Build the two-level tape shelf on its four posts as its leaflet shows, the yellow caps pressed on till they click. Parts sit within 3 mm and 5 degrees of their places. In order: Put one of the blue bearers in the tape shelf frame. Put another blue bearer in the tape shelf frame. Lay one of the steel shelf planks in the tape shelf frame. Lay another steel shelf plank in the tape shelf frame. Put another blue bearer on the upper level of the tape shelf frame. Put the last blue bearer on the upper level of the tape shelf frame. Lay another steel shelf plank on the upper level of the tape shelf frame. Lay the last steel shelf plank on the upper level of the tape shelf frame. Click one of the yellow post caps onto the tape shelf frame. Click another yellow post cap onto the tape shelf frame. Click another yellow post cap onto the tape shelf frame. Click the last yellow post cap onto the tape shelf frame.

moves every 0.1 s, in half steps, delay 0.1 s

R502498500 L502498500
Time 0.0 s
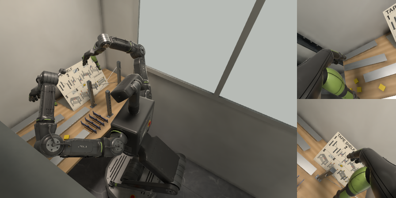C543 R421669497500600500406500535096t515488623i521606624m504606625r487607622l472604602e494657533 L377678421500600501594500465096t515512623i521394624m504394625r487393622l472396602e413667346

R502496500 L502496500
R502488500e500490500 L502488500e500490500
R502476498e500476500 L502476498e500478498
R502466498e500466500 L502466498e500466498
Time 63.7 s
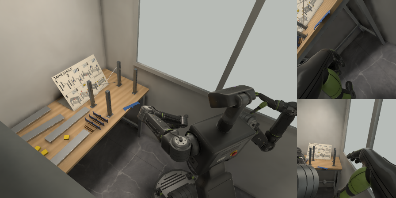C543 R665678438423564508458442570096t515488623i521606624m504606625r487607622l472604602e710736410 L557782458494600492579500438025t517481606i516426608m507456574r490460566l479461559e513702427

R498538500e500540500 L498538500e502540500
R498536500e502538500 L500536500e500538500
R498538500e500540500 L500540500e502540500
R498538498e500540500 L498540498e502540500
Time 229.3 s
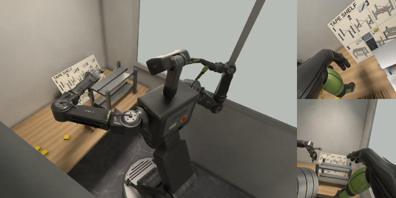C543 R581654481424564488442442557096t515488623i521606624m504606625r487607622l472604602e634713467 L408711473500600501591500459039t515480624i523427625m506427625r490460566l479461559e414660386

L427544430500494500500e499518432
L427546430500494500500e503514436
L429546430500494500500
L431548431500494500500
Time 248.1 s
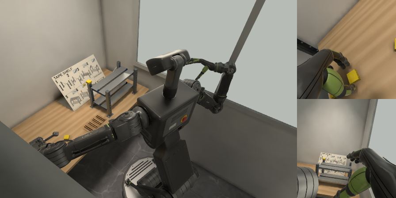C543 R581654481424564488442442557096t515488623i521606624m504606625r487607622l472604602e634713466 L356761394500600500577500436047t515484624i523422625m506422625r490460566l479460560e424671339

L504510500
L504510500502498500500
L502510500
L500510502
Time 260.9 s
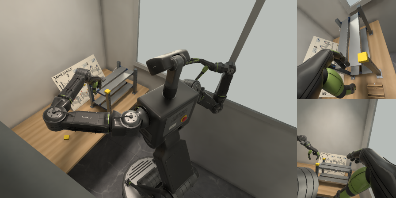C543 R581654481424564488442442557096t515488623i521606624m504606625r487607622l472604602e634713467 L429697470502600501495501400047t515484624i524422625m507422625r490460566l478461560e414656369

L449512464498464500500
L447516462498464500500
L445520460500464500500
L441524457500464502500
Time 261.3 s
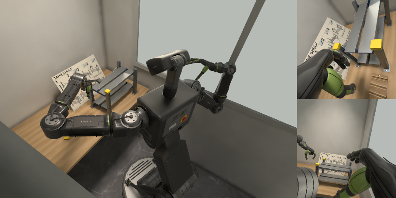C543 R581654481424564488442442557096t515488623i521606624m504606625r487607622l472604602e634713467 L419700463502600501519500402047t515484624i524422625m507422625r490460566l478461560e415657363

L439528453500464502500
L438530451500464500500
L436534449498464500500e511506465
L434536449498464500500e510504469
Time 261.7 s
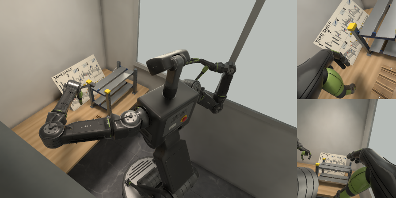C543 R581654481424564488442442557096t515488623i521606624m504606625r487607622l472604602e634713467 L403707451502600501549500413047t515484624i524422625m507422625r490460566l478461560e417660352

L434536449500464500500e510508469
L432538445500464502500
L434538443500464502500
L436540441500464500500
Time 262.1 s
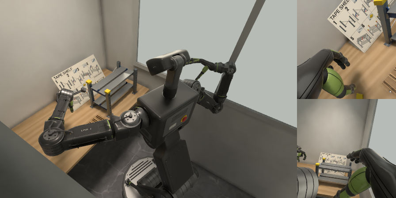C543 R581654481424564488442442557096t515488623i521606624m504606625r487607622l472604602e634713467 L390715441501600501569500427047t515484624i524422625m507422625r490460566l478461560e419662347

L438538439498464500500
L440538439498464502500
L443538437500464502500
L445538438500464500500
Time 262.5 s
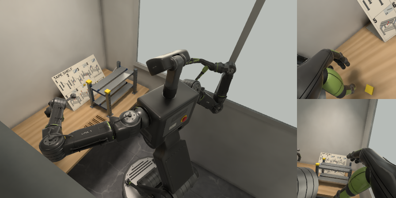C543 R581654481424564488442442557096t515488623i521606624m504606625r487607622l472604602e634713467 L376724428501600501586500449047t515484624i524422625m507422625r490460566l478461560e421664343

L447536436498464500500
L449534436498464502500
L453534438500464502500
L460532443500464500500
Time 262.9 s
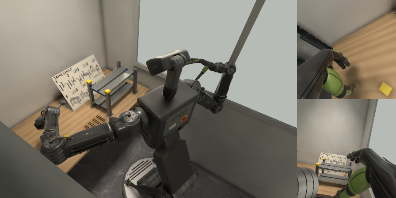C543 R581654481424564488442442557096t515488623i521606624m504606625r487607622l472604602e634713467 L364732413501600501597499475047t515484624i524422625m507422625r490460566l478461560e422665340

L466528447498464500500e496498506
L470526452498464502500
L471522458500466502500
L477524460500464500500
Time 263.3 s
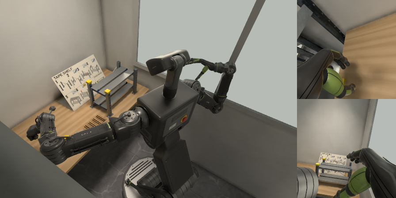C543 R581654481424564488442442557096t515488623i521606624m504606625r487607622l472604602e634713467 L356739401500600501600500502047t515484624i524422625m507422625r490460566l478461560e422666341

L481522462498464500500
L483522465498464502500
L484520469500464502500
L486518471500464500500
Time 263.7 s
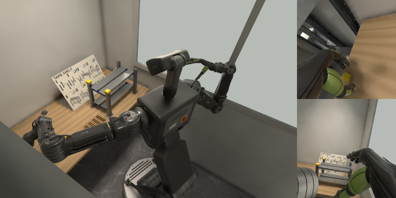C543 R581654481424564488442442557096t515488623i521606624m504606625r487607622l472604602e634713467 L350745392500600501594500533047t515484624i524422625m507422625r490460566l478461560e420668345

L488516471498464500500
L490516471498464500500
L492516473500464500500
L492516473500464500500
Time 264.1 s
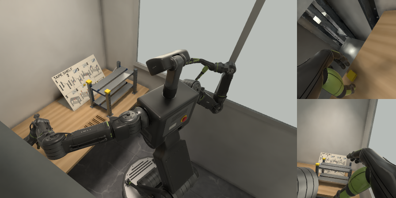C543 R581654481424564488442442557096t515488623i521606624m504606625r487607622l472604602e634713467 L348749386500600501584499555047t515484624i524422625m507422625r490460566l478461560e419670349

L490518473498464502500
L490522475498466502500
L492528475498470500500e493514534
L495532482500476500500e491514535
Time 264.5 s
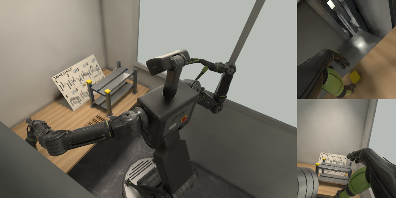C543 R581654481424564488442442557096t515488623i521606624m504606625r487607622l472604602e634713467 L346753380500600500566500575047t515484624i524422625m507422625r490460566l478461560e417673355

L497530492500486500500e496516528
L500524498
L502512500
hold
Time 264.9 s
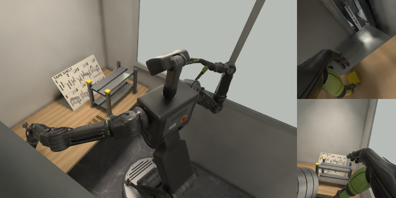C543 R581654481424564488442442557096t515488623i521606624m504606625r487607622l472604602e634713467 L345761377500600500556500583047t515484624i524422625m507422625r490460566l478461560e416677361

hold
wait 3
L502496502
hold
hold
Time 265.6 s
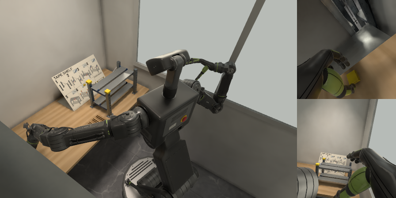C543 R581654481424564488442442557096t515488623i521606624m504606625r487607622l472604602e634713467 L345761378500600500557500582047t515484624i524422625m507422625r490460566l478461560e416677361

hold
L502502502
L502506502500498500500
L502508504
L502510502500498500500
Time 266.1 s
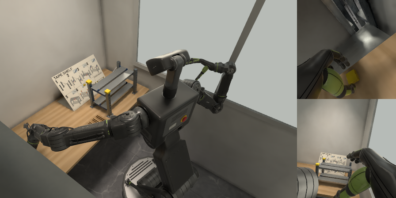C543 R581654481424564488442442557096t515488623i521606624m504606625r487607622l472604602e634713467 L345762378500600500556500583047t515484624i524422625m507422625r490460566l478461560e416677362

L504510502
L502510502
L500508502
L500508500
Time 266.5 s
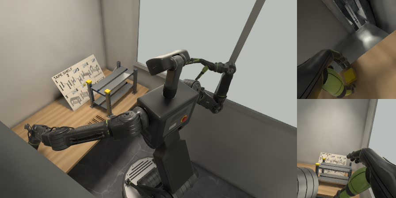C543 R581654481424564488442442557096t515488623i521606624m504606625r487607622l472604602e634713467 L345764379500600500555499583047t515484624i524422625m507422625r490460566l478461560e416679363

L502508498
L502508500
hold
hold
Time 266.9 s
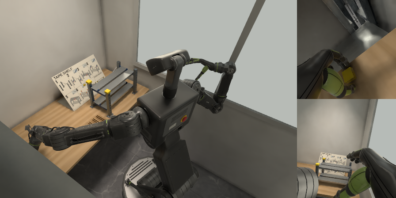C543 R581654481424564488442442557096t515488623i521606624m504606625r487607622l472604602e634713467 L346767378500600500555500583047t515484624i524422625m507422625r490460566l478461560e417680364

hold
Lt500491500i500508500m500509500
Lt500488500i500512500m500512500
Lt500488500i500512500m500512500
Lt500494499i500503499m500503499r500500499l501500499
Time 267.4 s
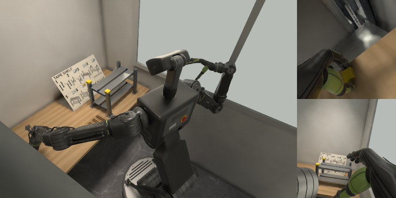C543 R581654481424564488442442557096t515488623i521606624m504606625r487607622l472604602e634713467 L346766378500600500555500583030t515476624i524431625m507431626r490460566l478461560e417680364

Lt502480494i499508497m499508496r500500497l501499498
Lt504466486i498515495m499515493l501500497
Lt504462483i497519494m499518492r500500497l501500497
L500490500t504463483i497521493m499520491r500500497l501500498
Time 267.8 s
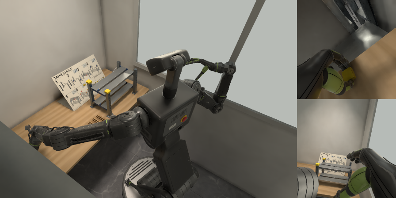C543 R581654481424564488442442557096t515488623i521606624m504606625r487607622l472604602e634713467 L345766378500600500555500583025t515472623i524432625m506432625r490460564l479461557e416680364

L502478500r500500497l501500498
L502466500r500500497l500500498
L502462500t504465484r500500497l500500498
L500468500t504466486i498520494m500519493l500500498
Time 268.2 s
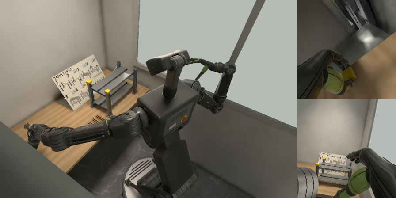C543 R581654481424564488442442557096t515488623i521606624m504606625r487607622l472604602e634713467 L346761378500600500555500583025t515472623i523432625m505432625r490460561l479461555e416678362

L500478500t503468487i498519494m500517493r500499497l500499498
Lt503470488i498517495l500499498
L502496500t502472489i499516495m499515494
Lt502473490i499515495r500499499l500499499
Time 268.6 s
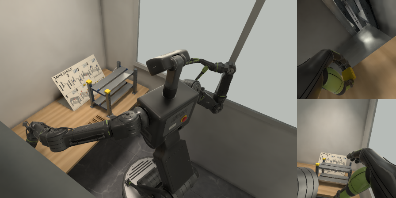C543 R581654481424564488442442557096t515488623i521606624m504606625r487607622l472604602e634713467 L345758378500600500555499583025t515472624i523432625m506432625r490460558l478460552e416676360

Lt502475491i499515496m500514495
L502496504t502476492i498514496m500513495r500499499l500499499
L507490513i498513497r500499499
L514482529
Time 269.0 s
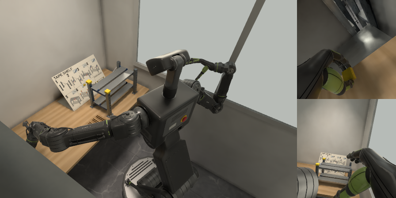C543 R581654481424564488442442557096t515488623i521606624m504606625r487607622l472604602e634713467 L346757379500600500555500583025t515473624i524432625m506432625r490459557l478459551e416676360

L522474550t502474491i498513496r499498499
L531466573
L536460585t502473490i499514495m500514494e494482526
L539458591500500502500t503472489i499515495m500515494
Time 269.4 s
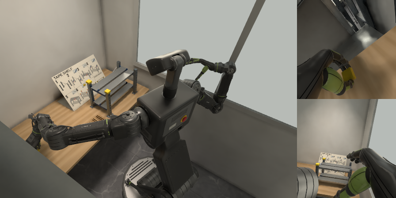C543 R581654481424564488442442557096t515488623i521606624m504606625r487607622l472604602e634713467 L351751391500600500556500583025t515473624i523432625m506432625r490457556l478458551e416674361

L541458591500502500500t503470489
L543458590500504500500t503469488i498515496m499516494
L545456590500508500500
L548456588500512498500t503470489m498515494e495482542
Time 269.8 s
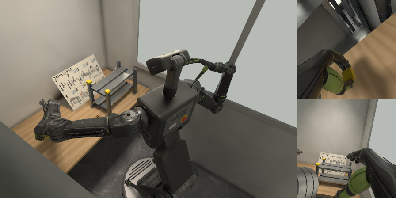C543 R581654481424564488442442557096t515488623i521606624m504606625r487607622l472604602e634713466 L361742411499600500558500582025t514473624i524433625m507432625r490457556l478458551e414671369

L550456586502514498500t504471489
L552454582500516500500t504472490i498514496m499514494
L554452582500520500500t504473491
L554454582500522500500
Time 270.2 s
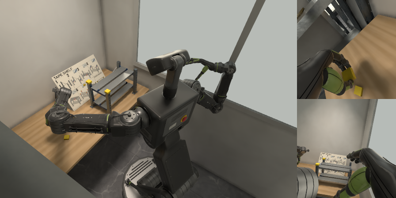C543 R581654481424564488442442557096t515488623i521606624m504606625r487607622l472604602e634713467 L372732430500600500567500574025t515473624i524433625m506433625r490457556l478458551e414667378

L554454582500524500500m499513495e503480542
L554454580500528498500t503473490i498513496e503474546
L554452578500528498500
L556452576500528500500
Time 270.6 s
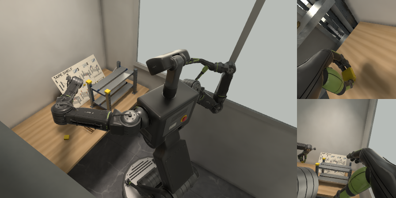C543 R581655481424564488442442557096t515488623i521606624m504606625r487607622l472604602e634713467 L385721450500600500582500558025t515473624i523432625m506433625r490457556l478458551e414662390

L558450581502532500500t503471489i499515495m500514494
L556452578500534500500
L556450578500534500500e516470553
L556450576500534500500
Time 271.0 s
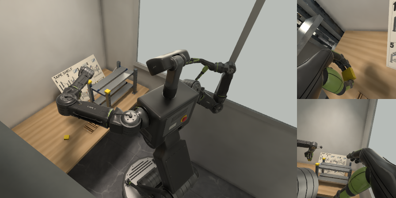C543 R581654481424564488442442557096t515488623i521606624m504606625r487607622l472604602e634713467 L397712466500600500592500539025t515473624i524433625m506433625r490457556l478458551e416659398

L556452576500534498500
L557454574500534498500
L556450576502534500500
L556450576502534500500e530472552
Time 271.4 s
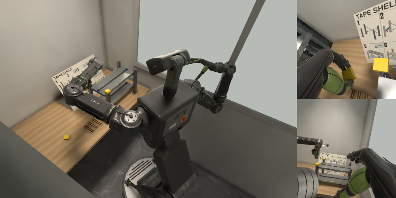C543 R581655481424564488442442557096t515488623i521606624m504606625r487607622l472604602e634713467 L411700486500600500599500510025t515473624i524433625m506433625r490457556l478458551e422652412

L556450576500534500500e534470551
L555452574500532500500e536476549
L551458570502530500500e537480547
L544462559502526500500
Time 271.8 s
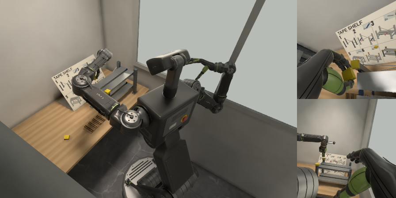C543 R582655481424564488442442557096t515488623i521606624m504606625r487607622l472604602e634713467 L422691501500600500599500488025t515473624i524433625m506433625r490457556l478458551e429648421

L529472538502518500500
L516482521502508500500
L506492506
hold
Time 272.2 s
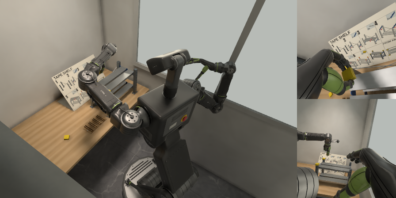C543 R581654481424564488442442557096t515488623i521606624m504606625r487607622l472604602e634713466 L428686509500600500597500477025t515473624i524433625m506433625r490457556l478458551e435645428

hold
L500498496500502500500
hold
Lt503472489m500513495 B504499494
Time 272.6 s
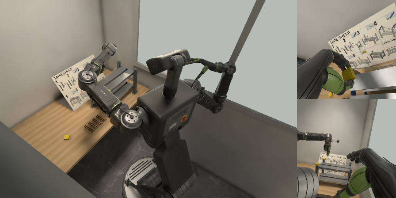C543 R581654481424564488442442557096t515488623i521606624m504606625r487607622l472604602e634713466 L428686509500600500597500476025t515473624i524433625m506433625r490457556l478458551e434645428

B514498479
B526496462
B536493448
Lt503471489m499514495 B541491440
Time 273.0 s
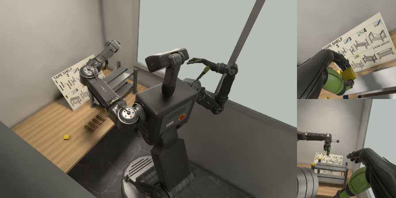C543 R584654483423564495447441561096t515488623i521606624m504606625r487607622l472604602e635713466 L433685523500600501595500468025t515473624i524433625m507433625r490457556l478458551e433645440

B542491438
L502498498 B540492442
B533494451
B522496467
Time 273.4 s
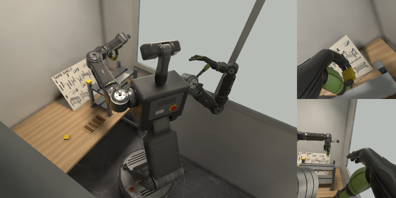C543 R588655493424564508459442570096t515488623i521606624m504606625r487607622l472604602e635713464 L447687560500600500588500452025t515473624i524433625m507432625r490457556l478458551e433645475

B511498484
hold
Lt504472490i497514496
hold
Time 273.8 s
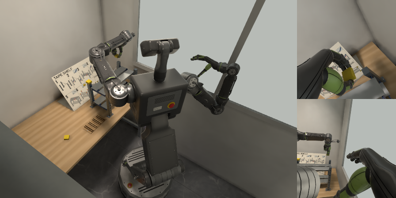C543 R590654492424564512462441572096t515488623i521606624m504606625r487607622l472604602e636713463 L452685566500600500585500448025t515473624i524433625m507432625r490457556l478458551e433645487

hold
hold
hold
hold
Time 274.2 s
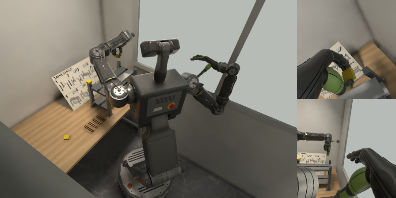C543 R590655493424564512462442572096t515488623i521606624m504606625r487607622l472604602e636713463 L452686567500600500585500448025t515473624i523433625m507433625r490457556l478458551e434645487

hold
L500498500
L499504508
L500522520502502502500
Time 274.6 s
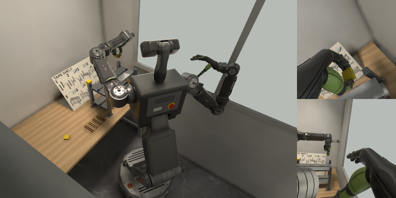C543 R590654493424564512462442572096t515488623i521606624m504606625r487607622l472604602e636713463 L452686567500600500585500448025t515473624i523433625m507433625r490457556l478458551e434645487

L504538530506502506500
L504548532506502506500
L502548528
L501536514
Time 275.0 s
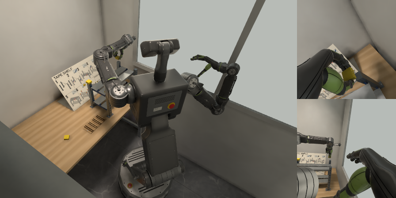C543 R590655493424564512462442572096t515488623i521606624m504606625r487607622l472604602e636713463 L453695574497600503585504447025t515473624i523433625m507433625r490457556l478458551e438650490

L500522502
L500510496502502500500
hold
hold
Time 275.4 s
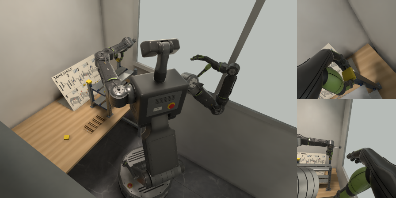C543 R590654493424564512462442572096t515488623i521606624m504606625r487607622l472604602e636713463 L453700575496600503584505446025t515473624i523433625m507433625r490457556l478458551e439653492

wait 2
L498498498
L498500498
L500504498
L500508498
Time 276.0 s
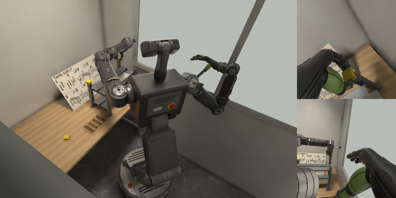C543 R590654493424564512462442572096t515488623i521606624m504606625r487607622l472604602e636713463 L453701576496600503584505446025t515473624i523433625m507433625r490457556l478458551e439654492

L500510498
L500510498
L500508498
L498508498
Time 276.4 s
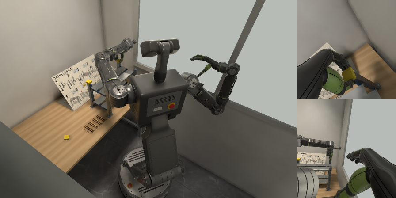C543 R590654493424564512462442572096t515488623i521606624m504606625r487607622l472604602e636713463 L453703576496600503584505446025t515473624i523433625m507433625r490457556l478458551e440655492

L498508496
L498508496
L500510498
L500510498
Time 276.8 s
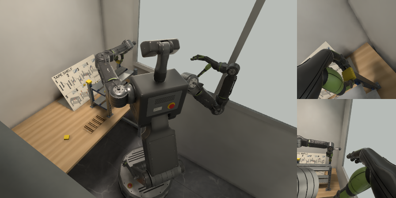C543 R590654493424564512462442572096t515488623i521606624m504606625r487607622l472604602e636713463 L453705576496600503584505446025t515473624i523433625m507433625r490457556l478458551e439656492

L500512498
L498516498500500500500e502498500
L498520498e502504502
L498522498t504471489m498514495e502508502
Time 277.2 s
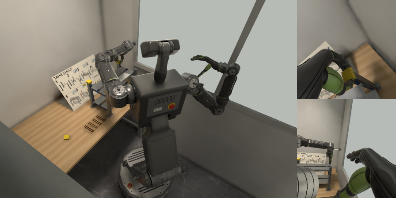C543 R590655493424564512462442572096t515488623i521606624m504606625r487607622l472604602e636713463 L453706576496600504584506447025t515472624i523432625m507433625r490457556l478458551e440656492

L498528498t504469488i499517495m498516494e502512502
L496500502500500500500t504466486m499517493e502502502
L498500500498500500500t504465485i498518494m500518492e502496500
Le502500500
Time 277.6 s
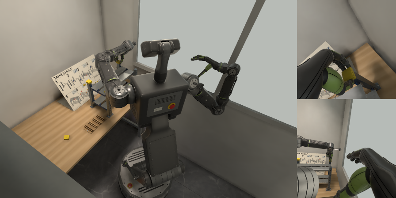C543 R590654493424564512462441572096t515488623i521606624m504606625r487607622l472604602e636713463 L453705576496600504584506447025t515472624i524433625m506433625r490457556l478458551e440656492

hold
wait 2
Lt504466486i498517494m499517493
L498500498t504470488i498515495m499515494
L498496498t504471489m499514494
